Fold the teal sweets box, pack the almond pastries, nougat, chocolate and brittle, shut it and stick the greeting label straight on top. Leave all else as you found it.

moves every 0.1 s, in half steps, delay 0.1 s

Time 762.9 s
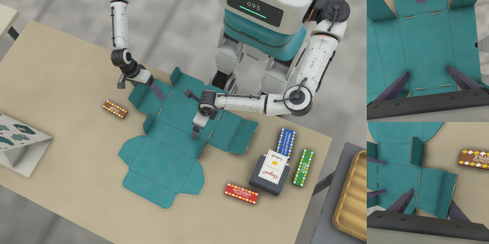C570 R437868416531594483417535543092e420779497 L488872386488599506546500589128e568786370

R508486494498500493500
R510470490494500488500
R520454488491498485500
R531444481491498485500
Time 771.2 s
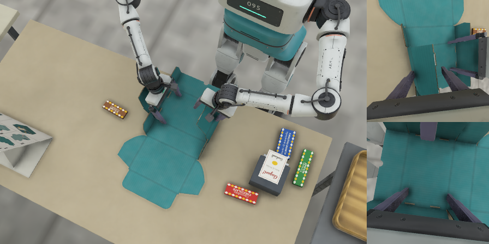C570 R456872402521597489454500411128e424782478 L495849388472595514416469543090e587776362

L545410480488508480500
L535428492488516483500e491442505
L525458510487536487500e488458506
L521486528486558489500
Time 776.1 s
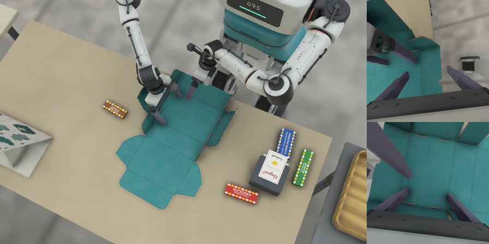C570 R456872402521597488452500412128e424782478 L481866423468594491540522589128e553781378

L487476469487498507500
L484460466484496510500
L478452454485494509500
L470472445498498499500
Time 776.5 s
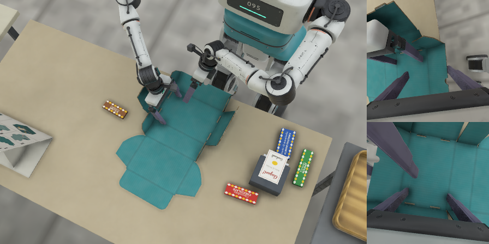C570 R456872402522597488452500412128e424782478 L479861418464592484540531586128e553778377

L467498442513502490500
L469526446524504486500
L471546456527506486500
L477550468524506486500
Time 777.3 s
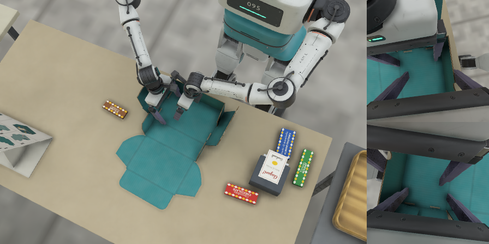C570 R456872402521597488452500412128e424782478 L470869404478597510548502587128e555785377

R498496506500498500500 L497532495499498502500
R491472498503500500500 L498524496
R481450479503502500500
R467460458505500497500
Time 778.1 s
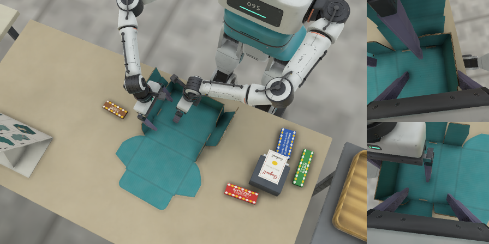C570 R447863391525597495453508412128e428781467 L469872403478597510548502588128e554787378

R448498475516500518500
R450500498517500527500
R456500513517500530500e519478474
R473502511511500522500
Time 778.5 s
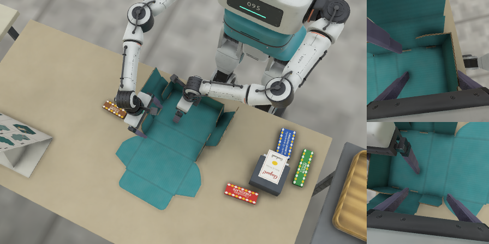C570 R436861385516598508453514413128e438780452 L469872403478597510548502588128e554787378

R489502504
hold
hold
hold
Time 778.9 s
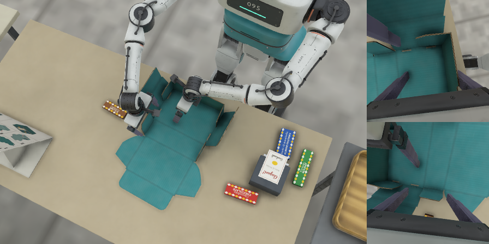C570 R433861386506599512452514413128e439778450 L469872403478597510548502588128e554787378

hold
hold
R497504500
hold
R498504499
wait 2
R505504509
R511502522
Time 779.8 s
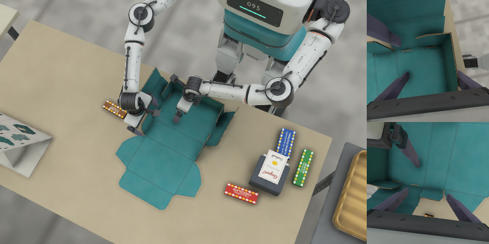C570 R433861387507599512452514413128e439778451 L469872403478597510548502588128e554787378

R514492530500502500500
R516482531
R521474538505500497500
R525472546509500495500
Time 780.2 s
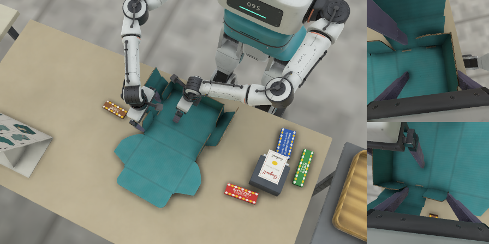C570 R436859391505599510451511414128e433775458 L469872403478597510548502588128e554787378

R529472552512500492500e483478527
R533476561515500491500
R533486563
R533498563
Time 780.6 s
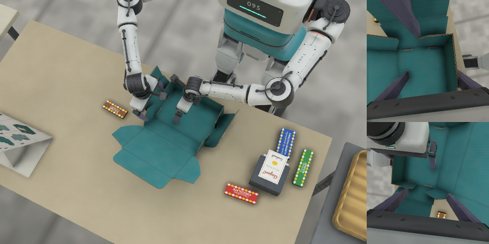C570 R441851401507599513451515414128e429770465 L469872403477597510549502587128e554787378

R530510561504500498500
R528518554500500500500
R523522545497504500500
R521524535496506502500
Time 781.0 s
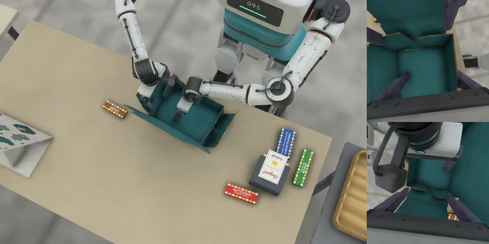C570 R448850412506599511451513414128e424769475 L469872403477597510549502587128e554787378

R514530524489510507500e490504531
R510534513481512513481e491502534
R506536508479514514500e492508532 Le500514503
R506536505480516509500e498514524
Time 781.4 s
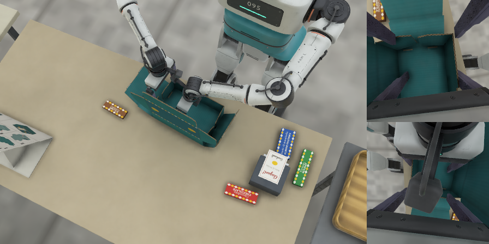C570 R451854416498600497445497416128e421769484 L469872403477597510549502587128e554787378

R506536502487516503500
R502534494496514499500
R500532497503510497500 L501522498
hold
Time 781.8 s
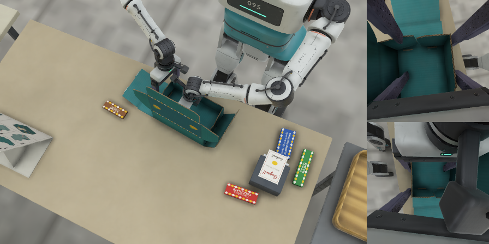C570 R452857416490598484438482424111e420771488 L469872403477597510549502587128e554788379

hold
L506508502501502498500
L512492507503506497500
L518460507502508494500
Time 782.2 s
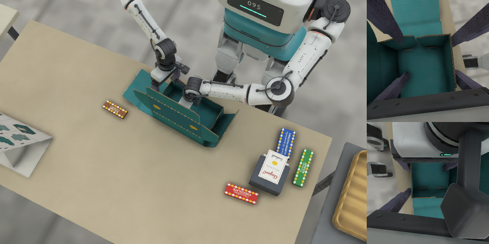C570 R452858416490598484437481424111e421771488 L469872403477597510549502587128e554787378

L518426500499506494500
L521406494498502493500e507438482
R499528504 L520396488496496492462
L516394477495474493500
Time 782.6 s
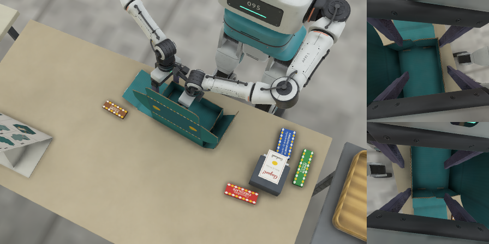C570 R452858415490598483437480425111e421771488 L474858404481598511553501585128e557779375

L512396469493450496500
L510402462493428499500e511428496
L507410457492412504500e509428502
L497428446493412505500e501442508
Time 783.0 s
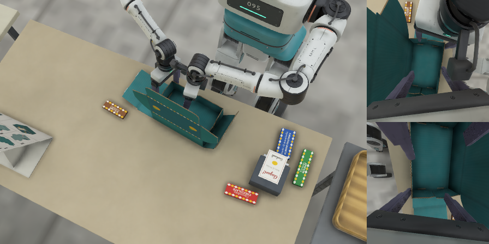C570 R452858415490598483437480425111e421771488 L477835398481598499520505598090e560764372

L486446435495416506500e496460512
L472468418498418512500e488478511
L460486403497420516500
L457494401499426517500
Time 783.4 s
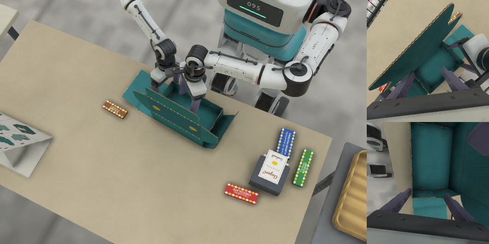C570 R452858415490598483437480425111e421772488 L475822384482597482456508589090e559754374

L463496413497436516500
L473498432497454513500
L483500455498470509500
L502504478499486504500
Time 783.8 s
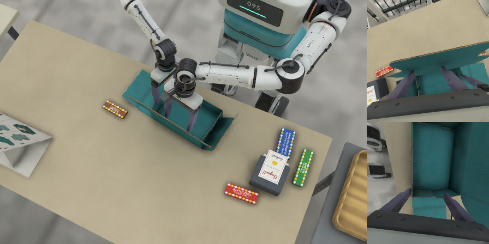C570 R452858415489598482437480425110e421771488 L468820366482594473419501558090e555755377

L524510496
L547518505e546488473
L571522508e566490463
L592526513e583494459
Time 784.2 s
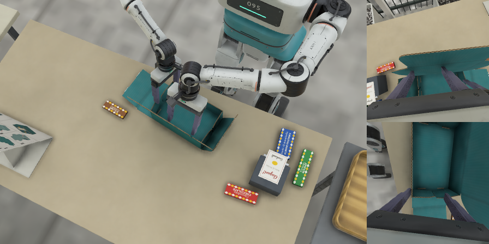C570 R452858415489598482437480425110e421772488 L473821364481594471415500553090e560755374

L606530512501500498500
L609528493
L606526471
L603522450
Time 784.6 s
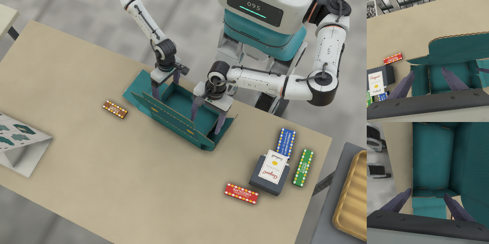C570 R452858415489598482437479425110e420772488 L495826365481594470415499553090e580755365

L599520439e605508488
L589518438e596508496
L577518444e581512502
L554536459e554516503
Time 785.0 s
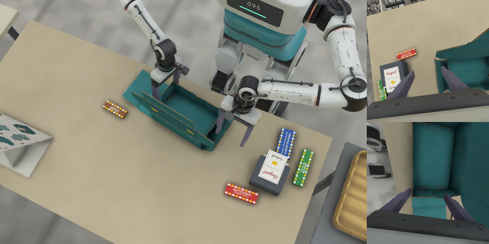C570 R452858415489598482437479425110e421772488 L517830353481594471415499553090e603757362

L531554474
L513568487
L503574497
L498562499
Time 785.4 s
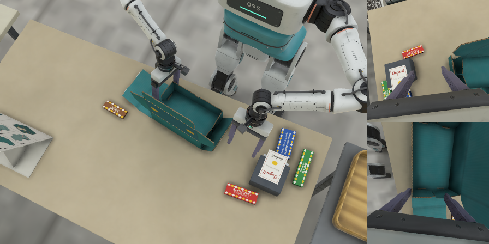C570 R452858415489598482437479425110e420772488 L525841347482594471415500553090e611762362

L498540499
L498520499
L498508499
hold
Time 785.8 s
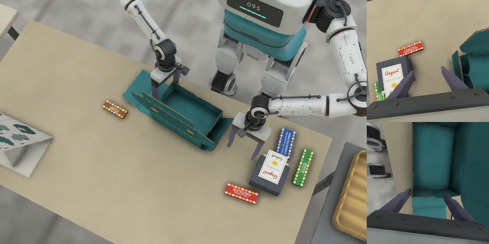C570 R452858415489598482437479425110e420772488 L526850347482594471415500553090e610767362

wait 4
L497502500
hold
L498502499
hold
L497502497
L483502496500502500500
L465502495500504500500
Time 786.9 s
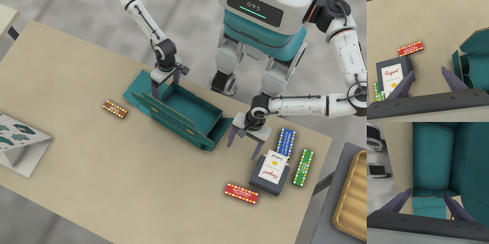C570 R452858415489598482437479425110e421772488 L526850347482594471415500553090e610767362

L448498501500506500500e454494496
L438492509500506500500
L440484520
L443484531
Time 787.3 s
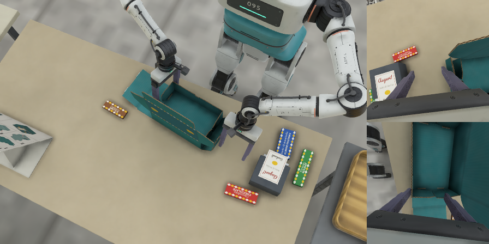C570 R452858415489598482437479425110e421771488 L516849348480594471417500556090e601766361

L443486536497500500500
L441494537495500503500e442492507
L440502536488500508500e447498508
L442510533481500513500
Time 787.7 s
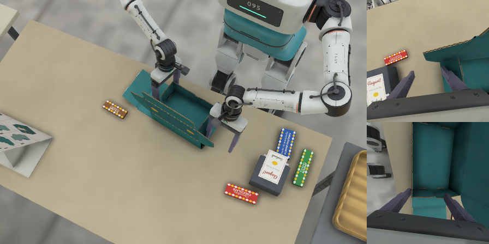C570 R452858415489598482437479425110e421772488 L503846355480593469417500556090e588765362

L449524528471500520500
L455540523463502527500
L467550515466502526500
L481556508471502523500
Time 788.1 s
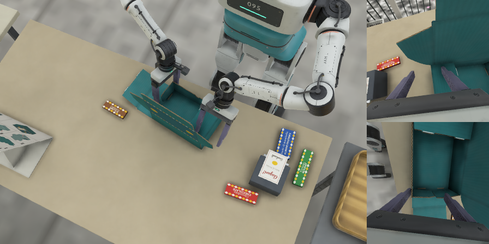C570 R452858415489598482437479425110e421772488 L493850361467580450417501556089e578770364

L493558499477502515500e484554510
L501558496484500510500e486546511
L501550496489500507500
L503542497493502502460
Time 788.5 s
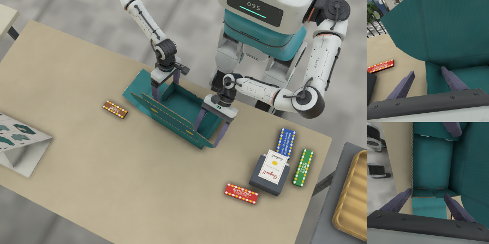C570 R452858415489598482437479425110e420772488 L490861362457564437417499556090e574782367

L503524497496500499460
L501512498498500499460
L500506497
L501502496500500500460
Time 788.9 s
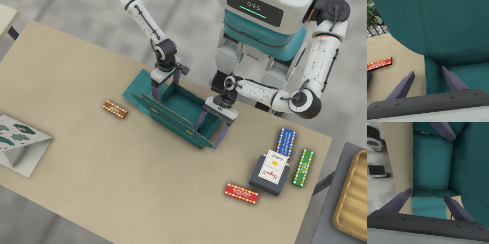C570 R452858415489598482437479425110e421772488 L490866362455561435418500557082e573787368

L502500494498498499460
L505502491500498497460
L503502490500498497460
L505502491498498499460
